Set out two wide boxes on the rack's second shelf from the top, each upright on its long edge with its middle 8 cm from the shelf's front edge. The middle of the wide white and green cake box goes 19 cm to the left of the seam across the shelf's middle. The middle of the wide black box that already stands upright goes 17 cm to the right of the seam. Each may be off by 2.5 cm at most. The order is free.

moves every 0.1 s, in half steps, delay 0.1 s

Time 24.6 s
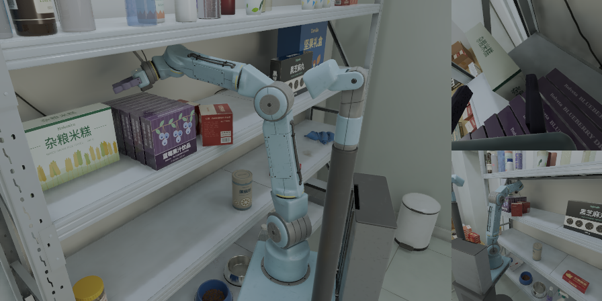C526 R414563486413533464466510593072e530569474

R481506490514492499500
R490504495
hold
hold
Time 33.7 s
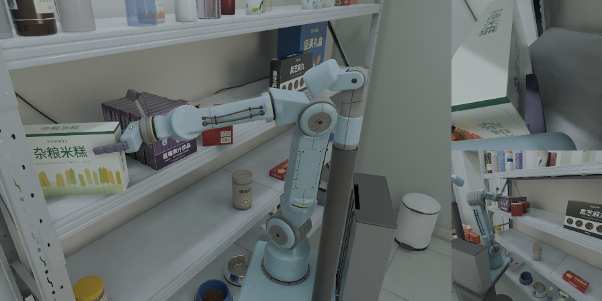C526 R421583439401515497497500600072e552568447

R488518497499498516500
R488514497499498512500e476498526
R486514495499498508500e474500528
R487514493498498504500e476500522
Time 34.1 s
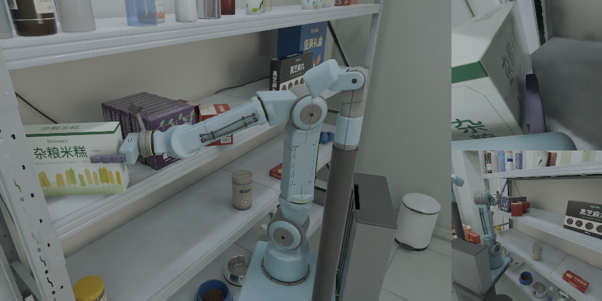C526 R418587439400503496496500600072e547567454

R493510495500498502500
hold
hold
R498500500500500500482
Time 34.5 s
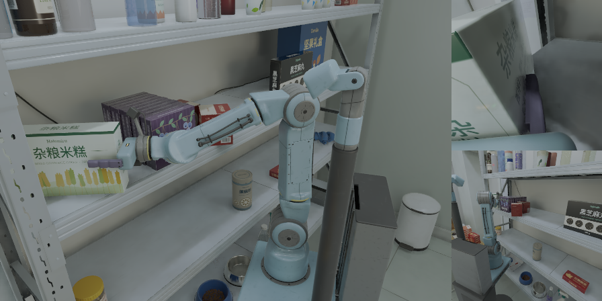C526 R416589438400500495495500600072e544567457

hold
hold
hold
R500498502
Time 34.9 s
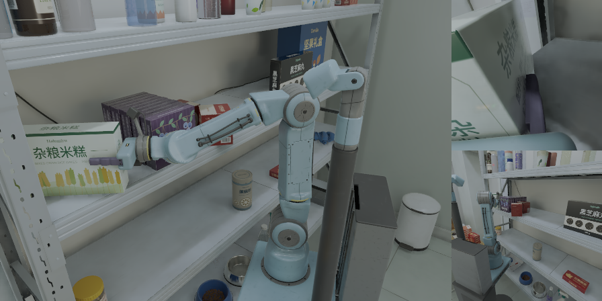C526 R416589438400501494494500600059e544567457

R504488502500500502493
R508476501500500502504
R512470501498500504500
R510472499
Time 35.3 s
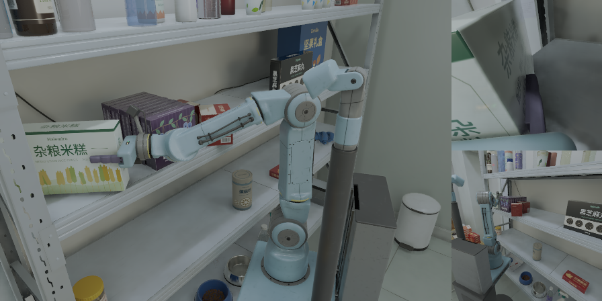C526 R417587438400501494494499600058e545567456

R504482500498500504500
R502492500
hold
hold
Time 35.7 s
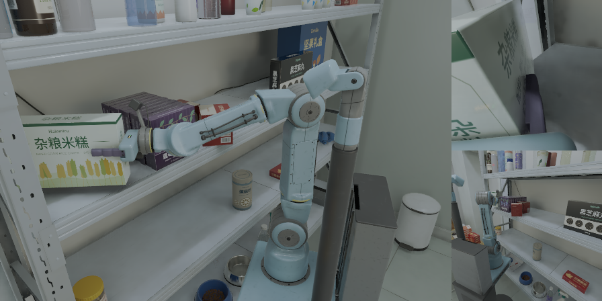C526 R418584438400500494494500600058e547567456

R500498500498500504500
hold
hold
hold
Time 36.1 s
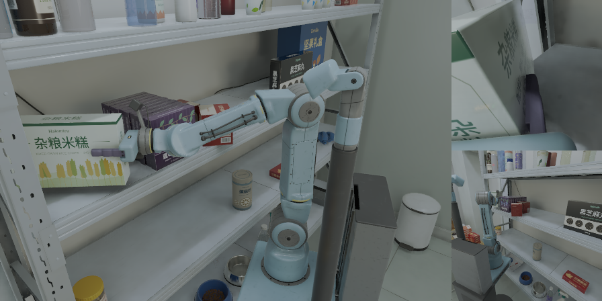C526 R418584438400499494494500600058e547567456

hold
hold
R500496498
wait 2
R504496500
R513482493
R527466484500500500500
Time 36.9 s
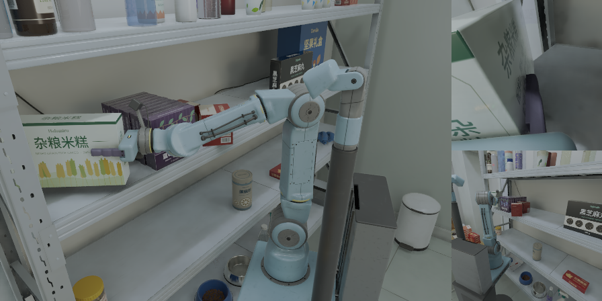C526 R418583438400499494494500600058e547567456

R542450474500498500500
R556438473498496500500
R570434478498496500500
R583432487500494502500
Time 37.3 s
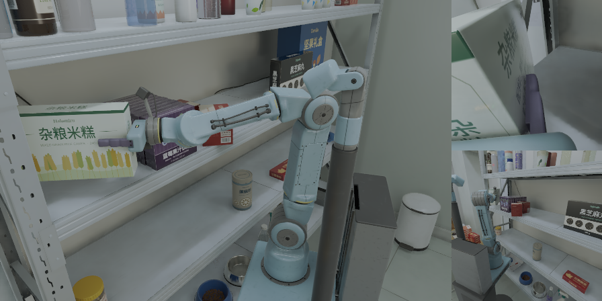C526 R426574433400501493493501600058e557567453

R593440502500490502500
R594450520500490500500
R596464538500488500500
R595476548500486502500e581526557
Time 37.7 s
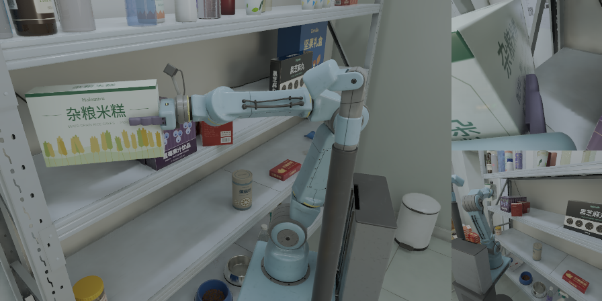C526 R446562433401502486486500599058e576572451

R590486562500484502500e575530574
R586494569500482502500e570536588
R579502573500480502500e559540599
R575508576498478502500e551546604
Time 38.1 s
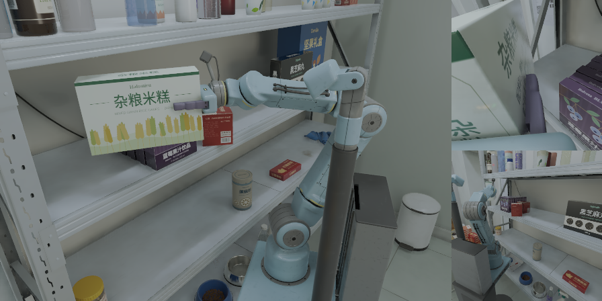C526 R466558445404503472472499596058e593578465

R575510578498474502500e545550604
R575514580498470502500e537556605
R574514584498468502500e528560608
R568514582496468502500e517562603
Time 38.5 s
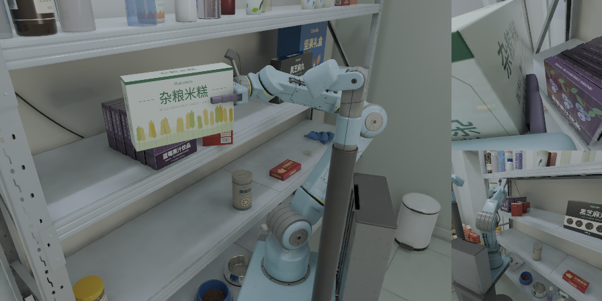C526 R484561461412502453453499588058e604590487

R567516580496466502500e509564600
R568518584496466502500e503566596
R568518586496466502500e498568591
R566518583496470500500e493566579
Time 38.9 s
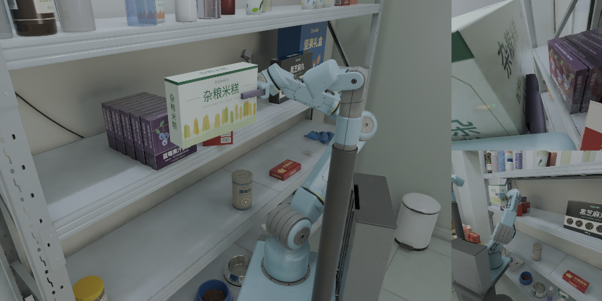C526 R499564478428500431431500572058e608604509

R564518583496474500500e494562567
R566518587496478500500e493560559
R568516588498484500500e498558548
R566514583498490500500e501550534
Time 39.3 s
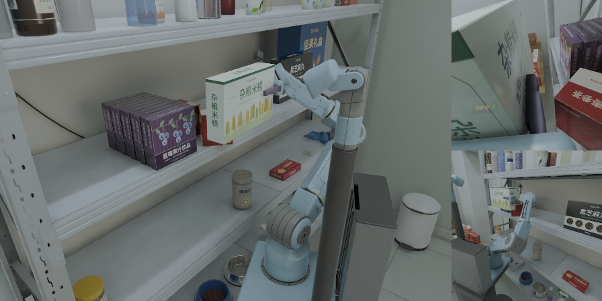C526 R515569497444499417417500556058e607618524

R566512583e506544524
R564512585498504500500e511538515
R562512589498510500500e515532507
R558512591498516500500e512526503
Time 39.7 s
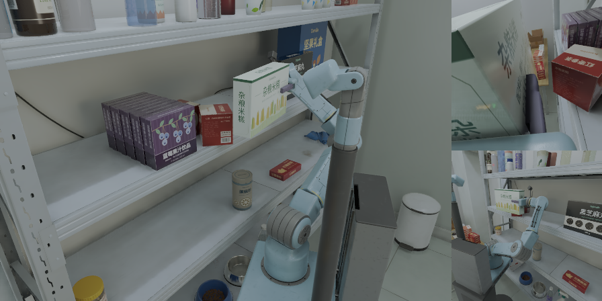C526 R529572515447500415415500553058e608628530

R549512594498522500500e510520501
R539514597498526500500e511504493
R523518604498532500500e513488483
R507522606496536502500e507488489
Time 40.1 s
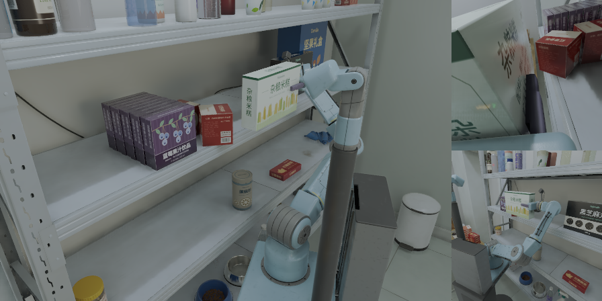C526 R541576536436500423423499564058e611632530

R487522600496536502500e499484494
R472524593496532502500e493478495
R466520571496526502500e492482499
R468518551496520502500e496486496
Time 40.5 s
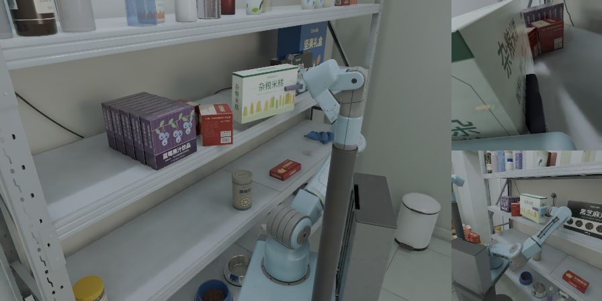C526 R540581558419498442442499581058e611629528

R477516530498512500500e497486494
R485516511498506500500e501490494
R492514503498502500500e504498496
R498514502e504502500
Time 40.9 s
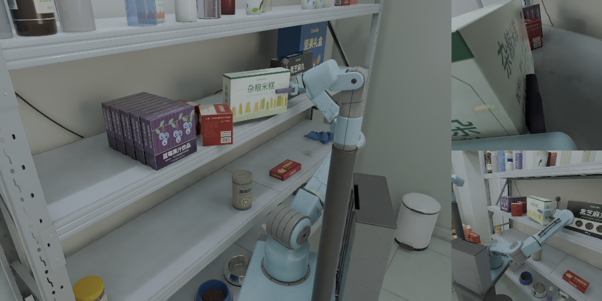C526 R536586566413498450450499587058e611627526

R498508500e504502500
R498502498498500500500e502502500
Re500500502
hold
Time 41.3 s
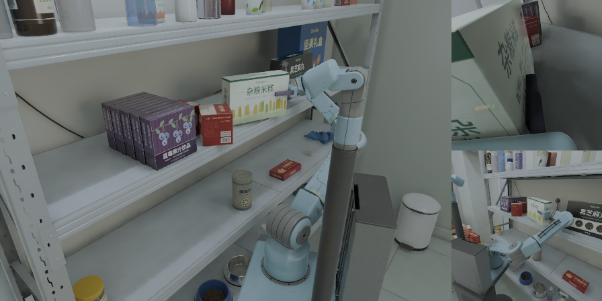C526 R535588566413498450450500587058e612627526

R500498500
R500502500
R500506500
R500510500
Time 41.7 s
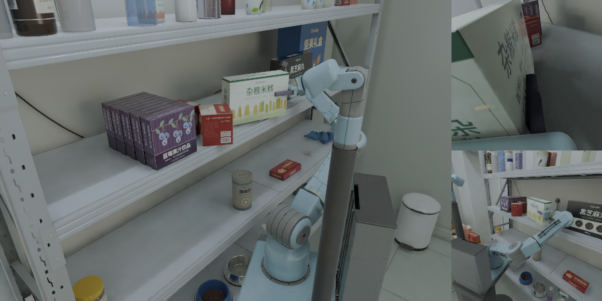C526 R535588566413498450450500587058e612627526

R500510502
R500498500
hold
R502498500
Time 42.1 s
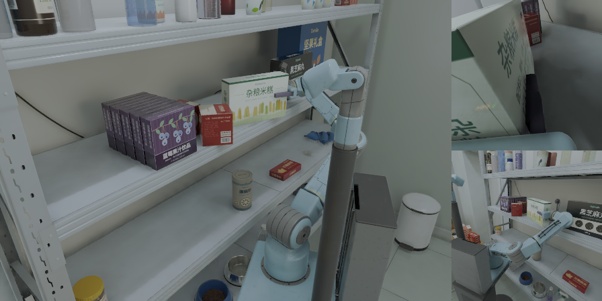C526 R535589566413499450450500587058e612628526

hold
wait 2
R500500502500500500514
hold
hold
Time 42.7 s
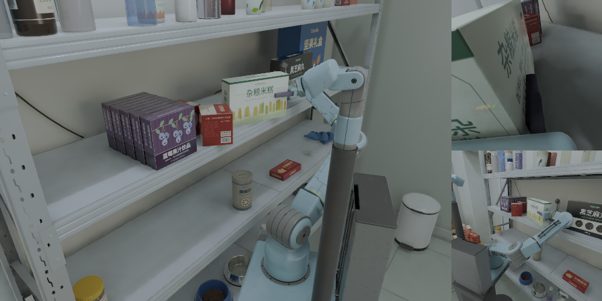C526 R535589566413499450450500587059e612628526

hold
R502500500500502500500
R511506509500504498500
R520516522502506496500
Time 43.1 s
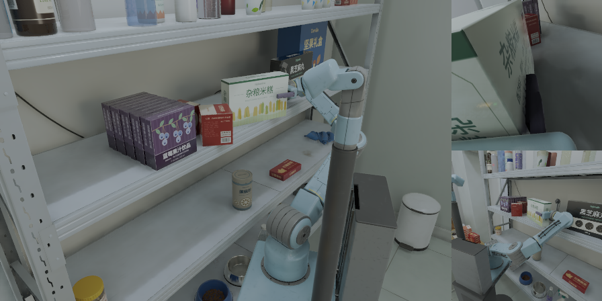C526 R535589566413499451451500587072e612628526

R529526530505512492500
R530532525507518487500e518486472
R532536523509524483500e520468456
R533538529510530481500
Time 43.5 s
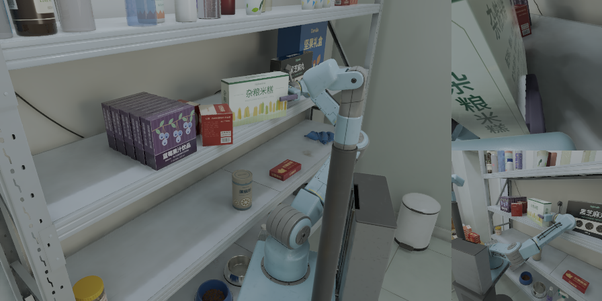C526 R541594571409505458458500591072e614627523

R523526534512532481500
R511514535512532481500
R501508538512530479500
R497504538512530479500e481438464
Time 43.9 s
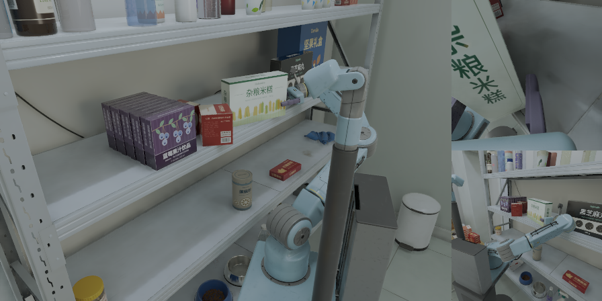C526 R546600577404521481479497598072e617619514

R497500536512532481500e474428456
R495498533512530481500e468430457
R493496529510530481500e462432457
R488494527511530483500e458432456
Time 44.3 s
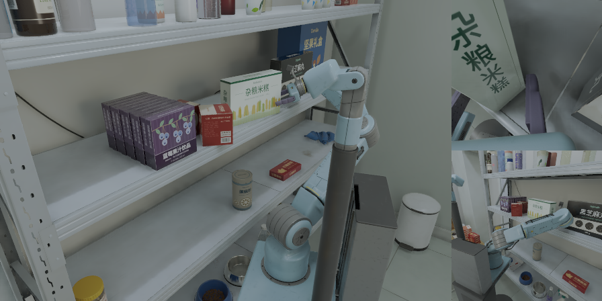C526 R546601585407536504500489599072e611605506

R486492523511528483500e452434458
R486492521511526483500e450440462
R488494519509522487500e455450468
R493496513507516491500e464464477
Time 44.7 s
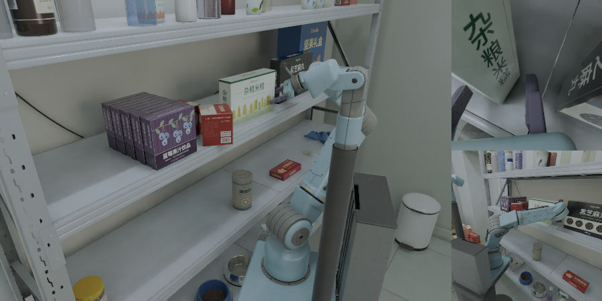C526 R545599590415546525518481596072e602592498

R497498508503510494500
hold
hold
hold
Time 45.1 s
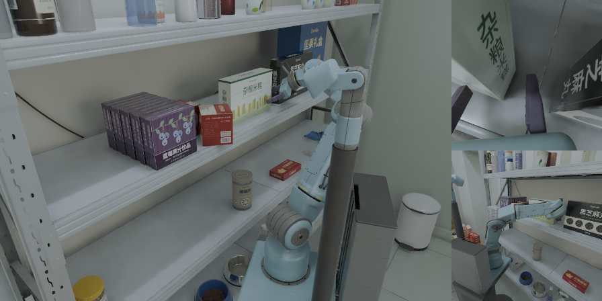C526 R544598592420550533524477594072e596587495

R511492485500498500500
R525484468500494500500
R540476452500490500500
R544474448500488500500
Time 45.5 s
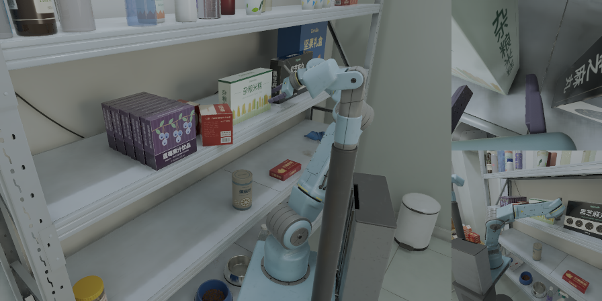C526 R546597589419550531523477595072e598587493

R540476450500488500500
R534478455500488500500
R525484468500492500500
R518490478500494500500
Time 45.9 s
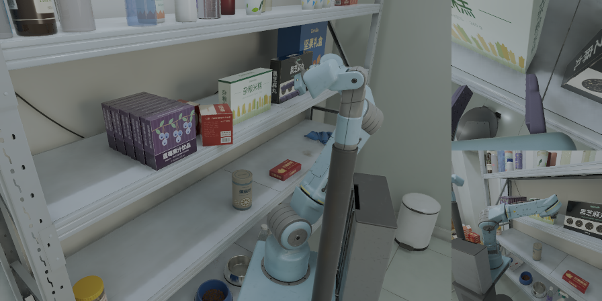C526 R555591578417550524514477596072e602587486

R509494487
hold
hold
hold
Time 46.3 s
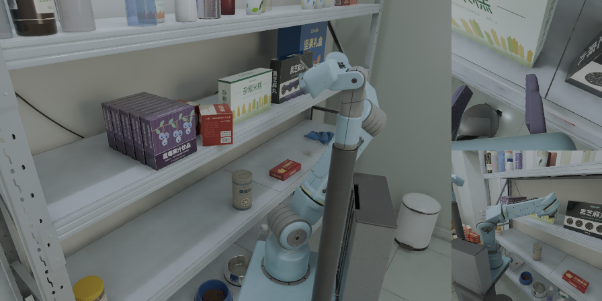C526 R557590575416550522512477597072e603587485

hold
hold
hold
R500502500
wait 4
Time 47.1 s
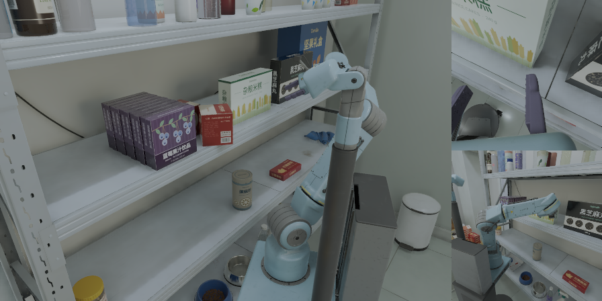C526 R557590575416550522512477597072e603587485

hold
hold
hold
hold
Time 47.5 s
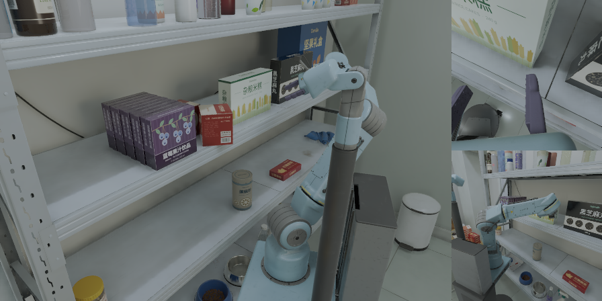C526 R557590575416550522512477597072e603587485

hold
